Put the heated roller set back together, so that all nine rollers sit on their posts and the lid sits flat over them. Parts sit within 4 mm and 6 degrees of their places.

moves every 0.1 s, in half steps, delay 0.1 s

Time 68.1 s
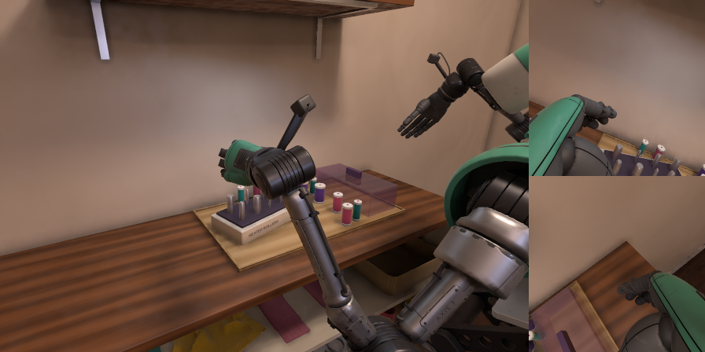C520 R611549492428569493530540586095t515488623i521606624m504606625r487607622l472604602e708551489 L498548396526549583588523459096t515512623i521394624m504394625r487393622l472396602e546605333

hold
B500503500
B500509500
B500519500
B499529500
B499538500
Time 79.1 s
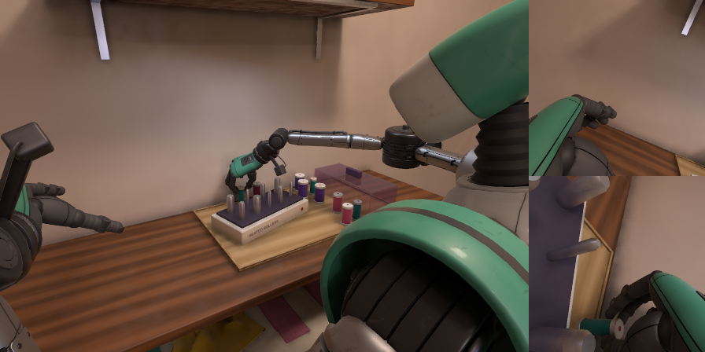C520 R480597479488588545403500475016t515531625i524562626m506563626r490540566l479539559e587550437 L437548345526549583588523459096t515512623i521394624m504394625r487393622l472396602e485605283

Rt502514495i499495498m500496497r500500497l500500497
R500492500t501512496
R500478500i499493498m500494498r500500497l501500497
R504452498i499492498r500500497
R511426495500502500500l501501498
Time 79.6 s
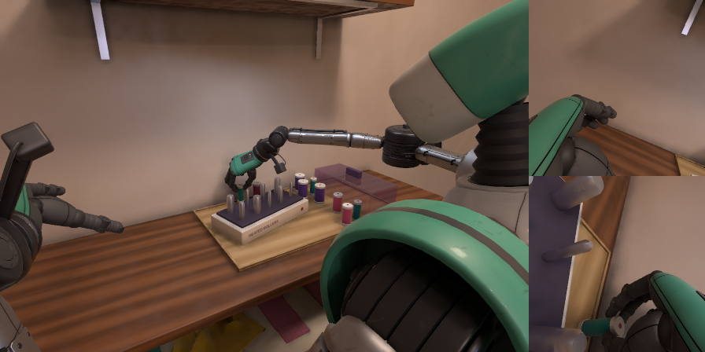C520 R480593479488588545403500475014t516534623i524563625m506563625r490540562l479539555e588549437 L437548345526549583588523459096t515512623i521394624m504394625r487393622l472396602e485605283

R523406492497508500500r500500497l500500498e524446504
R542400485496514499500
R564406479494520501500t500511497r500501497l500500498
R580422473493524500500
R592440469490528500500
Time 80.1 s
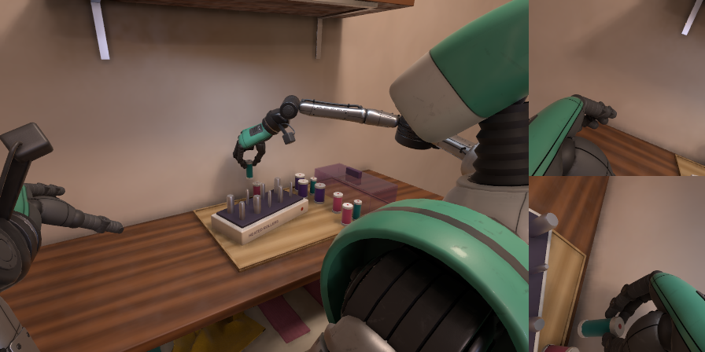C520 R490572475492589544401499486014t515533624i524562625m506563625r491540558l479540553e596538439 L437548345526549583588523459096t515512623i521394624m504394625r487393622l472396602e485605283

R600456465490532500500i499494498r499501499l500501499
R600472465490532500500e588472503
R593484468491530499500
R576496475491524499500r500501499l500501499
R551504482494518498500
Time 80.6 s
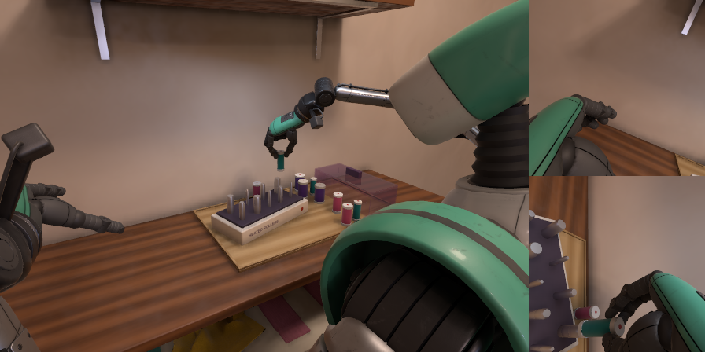C520 R514564466502592538401498512014t515533624i524562625m506563625r490541557l479541552e619530441 L437548345526549583588523459096t515512623i521394624m504394625r487393622l472396602e485605283

R529508491
R512506496497504498500
hold
R500500500
hold
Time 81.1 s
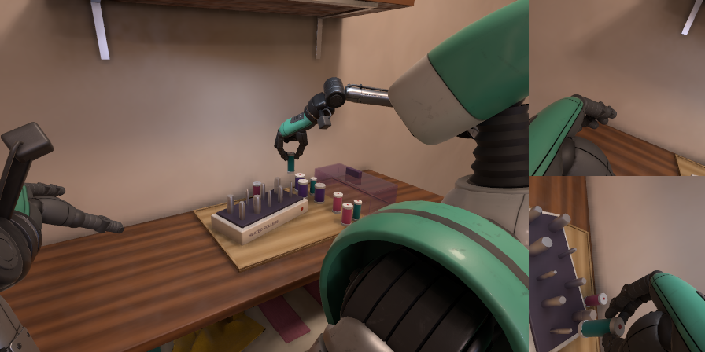C520 R519565464505593535402499518014t515533624i524562625m506563625r490542556l478541551e625531441 L437548345526549583588523459096t515512623i521394624m504394625r487393622l472396602e485605283

R501502498
R504512498503500502500
R506524499507500505500
R506530502
R503530500
R500530500
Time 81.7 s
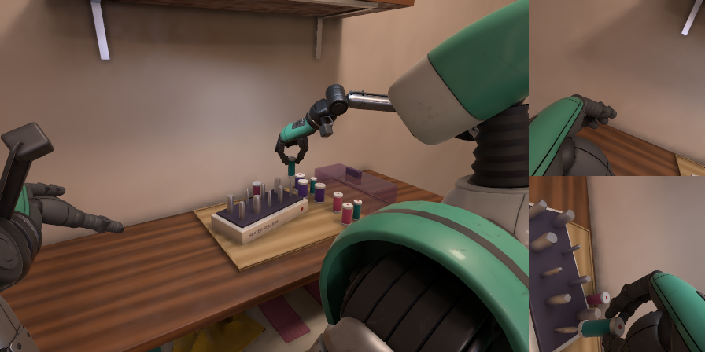C520 R520570464504592538402496518014t515533624i524562625m506563625r490542556l478541551e627533441 L437548345526549583588523459096t515512623i521394624m504394625r487393622l472396602e485605283

R500534500
R502538501
R500540500
R500540500e502506501
R500536500
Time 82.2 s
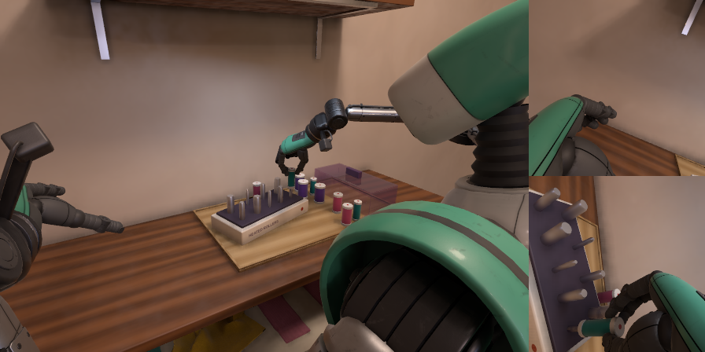C520 R520579464504592538402496518014t515533624i524562625m506563625r490542556l478541551e627536442 L437548345526549583588523459096t515512623i521394624m504394625r487393622l472396602e485605283

R501530498
R501526498
R500512500
Rt502511497i498493498r500501499
hold
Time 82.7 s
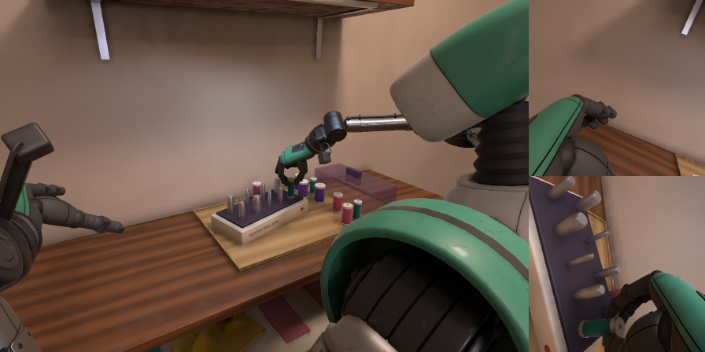C520 R520585464503592538402496518013t515533624i524562625m506563625r490542556l478541551e627538442 L437548345526549583588523459096t515512623i521394624m504394625r487393622l472396602e485605283

hold
R500502500
Rt501506498i500496499m500497499
Rt500501500i501500500m500500501
R500500500t500499500i500501500m500501500
Rt500498500i500502500m500502500
Rt500498500i499502500m500502499
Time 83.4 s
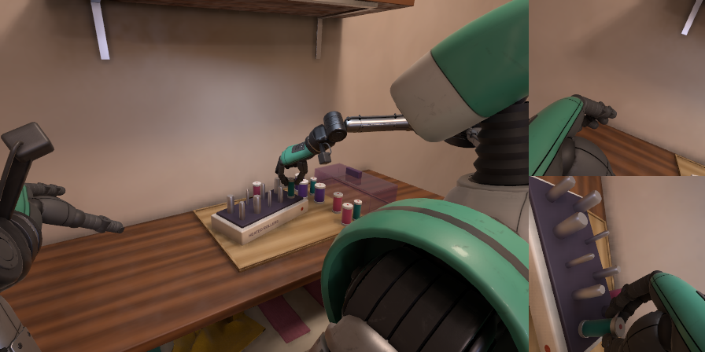C520 R520585464504593538402496518016t515532624i524563625m506564625r490543556l478541551e627538442 L437548345526549583588523459096t515512623i521394624m504394625r487393622l472396602e485605283

Rt500497500i500503500m500503500
Rt500491500i500508500m500508500r500499504l500499503
Rm500506500r500499503
Rr500498507l501498506
Rt500497500m500501500r500499504l500499504
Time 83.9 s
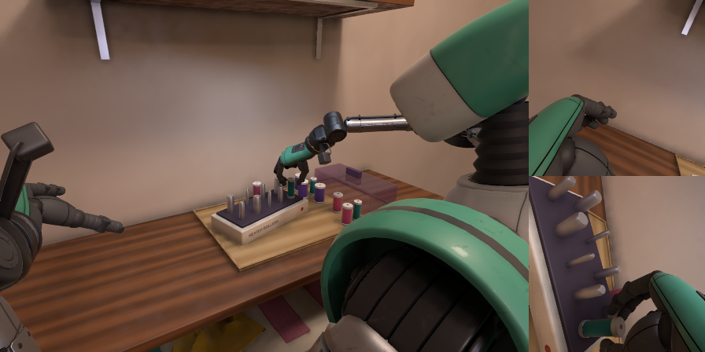C520 R520585464504593538402496518032t515523624i524571625m506572625r490542559l478540553e627538442 L437548345526549583588523459096t515512623i521394624m504394625r487393622l472396602e485605283

Rl500500503
Rr500500502l500500502
Rr500500502
Rl501500502
Rr500500502
hold
R500490500l500499501
R500476500
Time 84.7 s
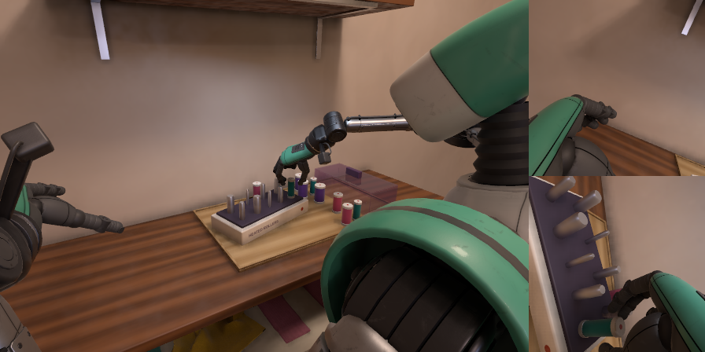C520 R520585464504593538402496518035t515522624i524572625m506572625r490541565l479540559e627538442 L437548345526549583588523459096t515512623i521394624m504394625r487393622l472396602e485605283

R504454498
R508430496499500502500
R530430485494498501500
R567456467490496500500e564492486
R596490453487494498500
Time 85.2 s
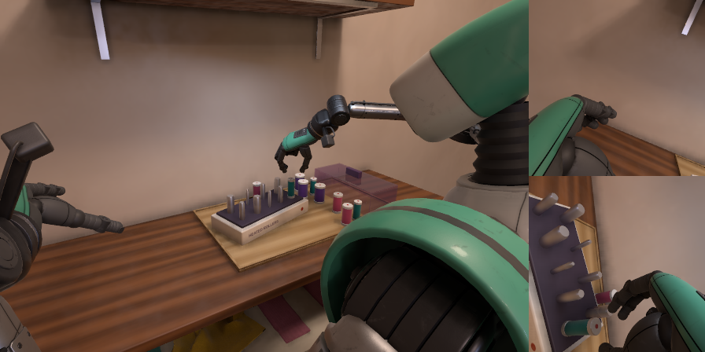C520 R522573463503593537402496518035t515522624i524572625m506572625r490541565l478539560e629535441 L437548345526549583588523459096t515512623i521394624m504394625r487393622l472396602e485605283

R608508446485494497500
R607520448482492497500
R604534449482492497500
R591550454485494497500
R572562463490496498500
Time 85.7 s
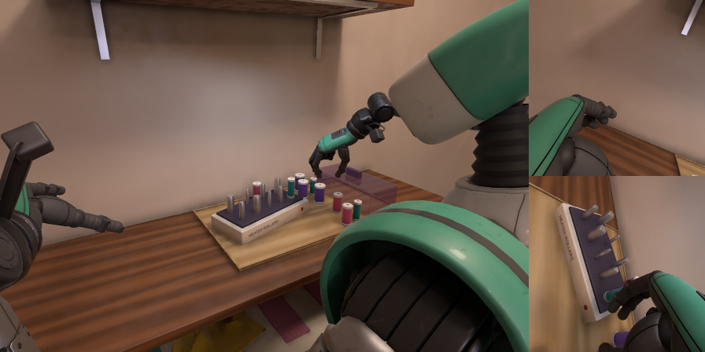C520 R547575450501597525401498512035t515522624i524572625m506572625r490541565l478539560e654542434 L437548345526549583588523459096t515512623i521394624m504394625r487393622l472396602e485605283

R547562474491498499500
R525552488
R508532496
R503514500
hold
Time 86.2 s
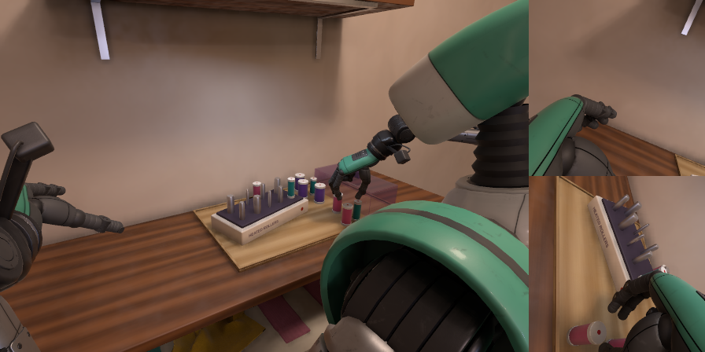C520 R558588444502598519401500510035t515522624i524572625m506572625r490541565l478539560e665549427 L437548345526549583588523459096t515512623i521394624m504394625r487393622l472396602e485605283

hold
hold
R500510503
R502522504
R502532504
R502534501
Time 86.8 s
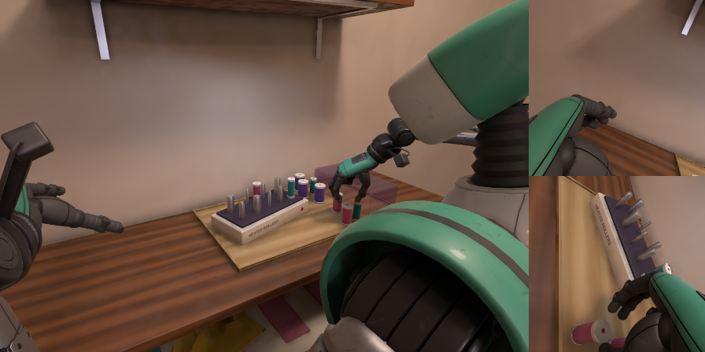C520 R558590444502598519401500510035t515522624i524572625m506572625r490541565l478539560e666550427 L437548345526549583588523459096t515512623i521394624m504394625r487393622l472396602e485605283

R500530500
R500522500
R500512500
hold
hold
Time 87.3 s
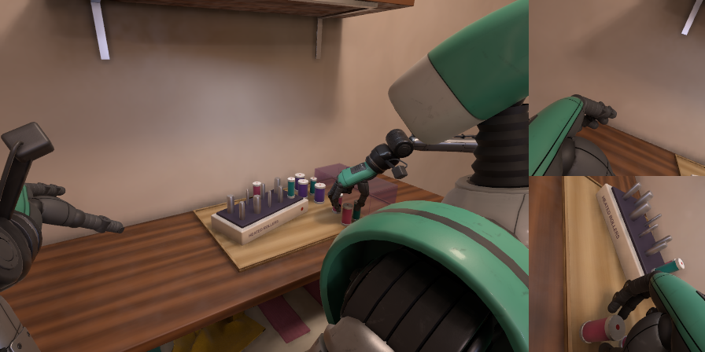C520 R559597444502598519401500510035t515522624i524572625m506572625r490541565l478539560e666551427 L437548345526549583588523459096t515512623i521394624m504394625r487393622l472396602e485605283

Rt500502500i500497500m500498500
Rt500504500i500495500m500496500
Ri500495500m500496500
Rt500503500i500495500m500496500
Rt500503500i500495500m500496500
Rt500503500m500496500
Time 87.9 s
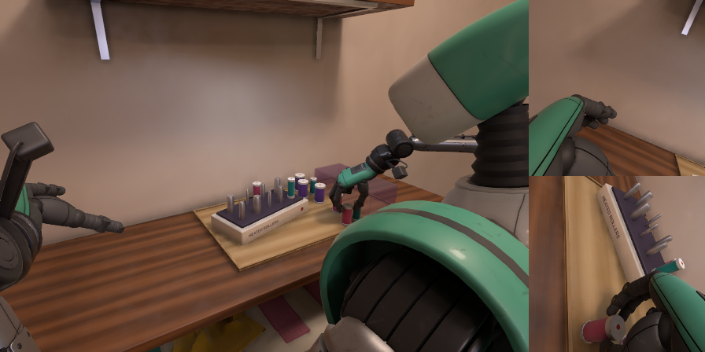C520 R559597444502598519401500510025t515526624i524566625m506567625r490541565l478539560e666551427 L437548345526549583588523459096t515512623i521394624m504394625r487393622l472396602e485605283

Rt500503500m500497500
Rt500502500m500499500
Rt501506499i499496499m500498499r500500499l500501498
Rt501511497i499494498m500496498r500500497l501500497
R500498500t501512497i499494498l501501497
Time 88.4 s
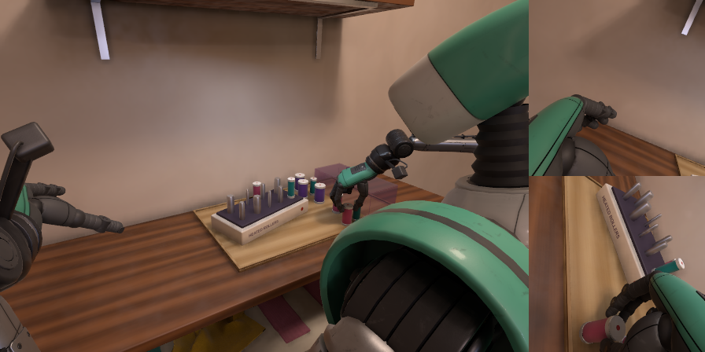C520 R559597444502598519401500510021t515527624i524564626m506565625r490541565l478539559e666551427 L437548345526549583588523459096t515512623i521394624m504394625r487393622l472396602e485605283

R500486500t501513497i499492498m500494498r500500497l501501497
R498468499r500500497
R496444499l500500498e490482508
R487424501500498500500r500500497l500500498e481474513
R471410507t502513496l500500498e464466524
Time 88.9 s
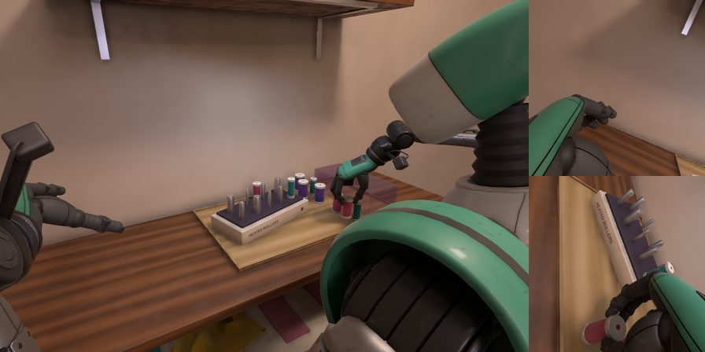C520 R557587445502598519401500510019t515528624i524563626m506564625r490541560l479540555e664548428 L437547345526549583588523459096t515512623i521394624m504394625r487393622l472396602e485605283

R453412511498496499500r500501497l500501498e447460531
R433420516497496500500l500501498e430454537
R419432519497496500500e419452536
R410446520499496502500r499501498l500501498
R405456521499494502500
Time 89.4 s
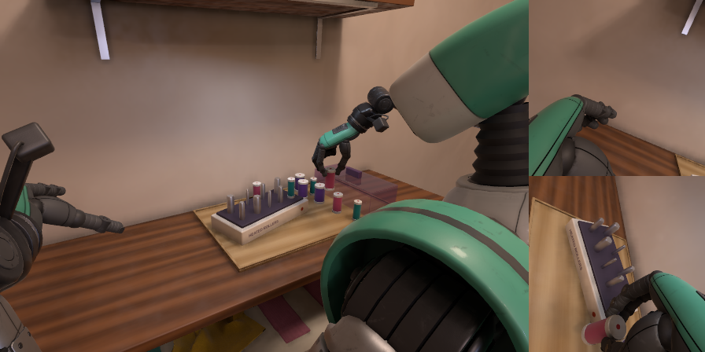C520 R543569448501598517400500507019t515529624i524563626m506564625r491541557l478541552e651539435 L437548345526549583588523459096t515512623i521394624m504394625r487393622l472396602e485605283

R402468522499494502500
R401478523499494502500
R406490522498496503500e410484510
R417498520498496503500e422486504
R440506516
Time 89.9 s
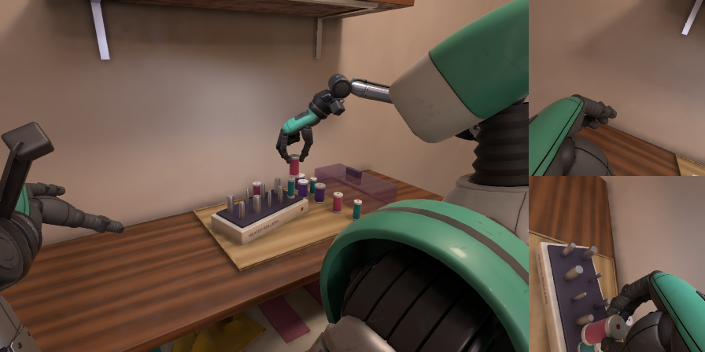C520 R517563455500599515400499502019t515529624i524563626m506564625r490542556l478542551e623531441 L437548345526549583588523459096t515512623i521394624m504394625r487393622l472396602e485605283

R463508511
R484506506
hold
hold
hold
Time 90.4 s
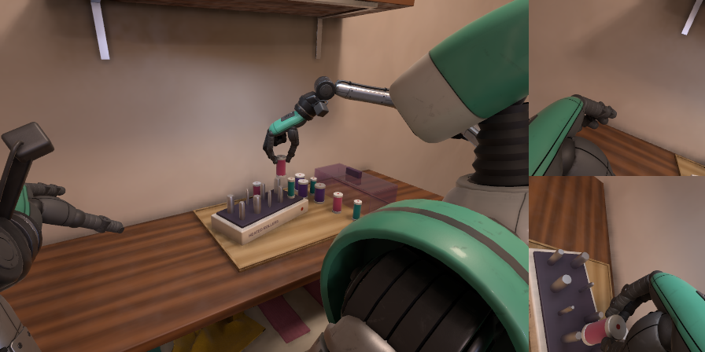C520 R511564456499599515400499502019t515529624i524563626m506564625r490542556l478542551e618531441 L437548345526549583588523459096t515512623i521394624m504394625r487393622l472396602e485605283

R499514502497498500500
R500526503494498501500
R500536503494500501500
R500536503
R500542500
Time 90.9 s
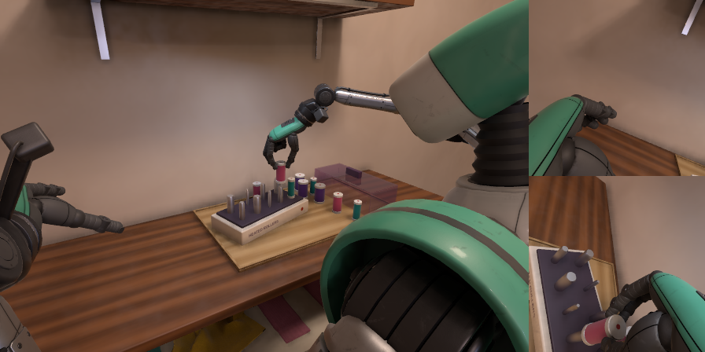C520 R511570457498599512400498501019t515529624i524563626m506564625r490542556l478542551e619533442 L437548345526549583588523459096t515512623i521394624m504394625r487393622l472396602e485605283

R500546500
R500550500
R500550500e503510502
R500542500
R501530498
